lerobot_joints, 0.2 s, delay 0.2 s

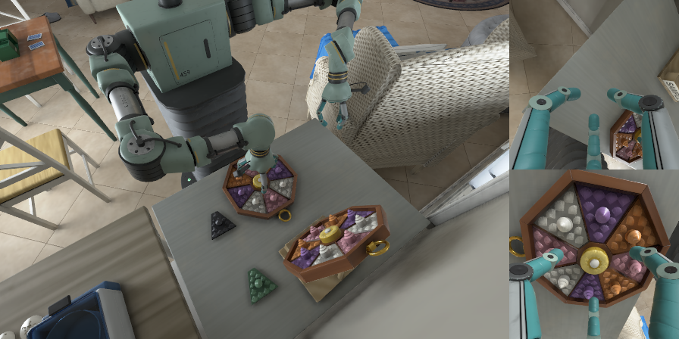R joints 86 11 -99 96 -125 98 77, 457 17 70, 0 0 -100, -93 36 0, 109, tips 0 -59 146, 57 32 145, -55 31 145. L joints 112 73 -122 125 -125 70 22, 456 348 134, 36 -10 -93, 90 -24 38, 46, tips 0 31 146, 27 -16 147, -27 -16 147. Torso joints 361. Base. Camera 792 -199 763, -45 26 -85, 55 83 -3
{"right_j1.pos": 85.9, "right_j2.pos": 10.7, "right_j3.pos": -98.5, "right_j4.pos": 96.1, "right_j5.pos": -125.0, "right_j6.pos": 97.6, "right_j7.pos": 77.4, "right_grip.pos": 76, "right_thumb_x.pos": 0.0, "right_thumb_y.pos": -58.6, "right_thumb_z.pos": 146.2, "right_index_x.pos": 56.8, "right_index_y.pos": 32.1, "right_index_z.pos": 145.2, "right_middle_x.pos": -54.9, "right_middle_y.pos": 30.8, "right_middle_z.pos": 145.5, "left_j1.pos": 111.6, "left_j2.pos": 72.9, "left_j3.pos": -122.1, "left_j4.pos": 124.8, "left_j5.pos": -125.5, "left_j6.pos": 70.0, "left_j7.pos": 21.5, "left_grip.pos": 33, "left_thumb_x.pos": 0.0, "left_thumb_y.pos": 30.7, "left_thumb_z.pos": 146.2, "left_index_x.pos": 27.1, "left_index_y.pos": -15.8, "left_index_z.pos": 146.9, "left_middle_x.pos": -27.2, "left_middle_y.pos": -16.2, "left_middle_z.pos": 146.9, "t1.pos": 360.7, "forward.pos": 0.0, "left.pos": 0.0, "turn_left.pos": 0.0}

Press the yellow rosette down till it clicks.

{"right_j1.pos": 89.7, "right_j2.pos": 18.4, "right_j3.pos": -95.4, "right_j4.pos": 117.8, "right_j5.pos": -132.2, "right_j6.pos": 98.6, "right_j7.pos": 91.5, "right_grip.pos": 100, "right_thumb_x.pos": 0.0, "right_thumb_y.pos": -81.2, "right_thumb_z.pos": 146.6, "right_index_x.pos": 71.5, "right_index_y.pos": 40.8, "right_index_z.pos": 146.8, "right_middle_x.pos": -71.2, "right_middle_y.pos": 40.7, "right_middle_z.pos": 146.6, "left_j1.pos": 111.6, "left_j2.pos": 72.9, "left_j3.pos": -122.1, "left_j4.pos": 124.8, "left_j5.pos": -125.5, "left_j6.pos": 70.0, "left_j7.pos": 21.6, "left_grip.pos": 33, "left_thumb_x.pos": 0.0, "left_thumb_y.pos": 30.8, "left_thumb_z.pos": 146.2, "left_index_x.pos": 26.5, "left_index_y.pos": -15.7, "left_index_z.pos": 146.7, "left_middle_x.pos": -27.2, "left_middle_y.pos": -16.0, "left_middle_z.pos": 146.9, "t1.pos": 360.9, "forward.pos": -0.2, "left.pos": -0.2, "turn_left.pos": 0.0}
